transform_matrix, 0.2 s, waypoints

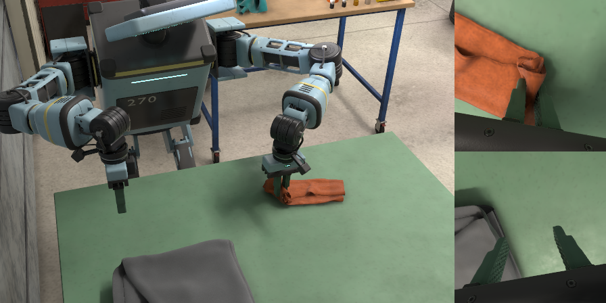R 598 -195 164, 9 -1 -100, -99 6 -9, 61. L 537 261 29, 1 -3 -100, 5 -100 3, 12. Base. Camera 1702 -267 1091, -77 24 -59, 30 95 0
right matrix: -0.065 -0.994 0.092 0.598 -0.998 0.064 -0.007 -0.195 0.002 -0.092 -0.996 0.164; gripper: 0.061
left matrix: 0.999 0.053 0.006 0.537 0.053 -0.998 -0.032 0.261 0.005 0.032 -0.999 0.029; gripper: 0.012
base: 0.000 0.000 0.000

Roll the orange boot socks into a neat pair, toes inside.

right matrix: -0.065 -0.994 0.092 0.598 -0.998 0.064 -0.008 -0.194 0.002 -0.092 -0.996 0.164
left matrix: 0.999 0.053 0.006 0.537 0.053 -0.998 -0.031 0.264 0.004 0.031 -0.999 0.029; gripper: 0.027
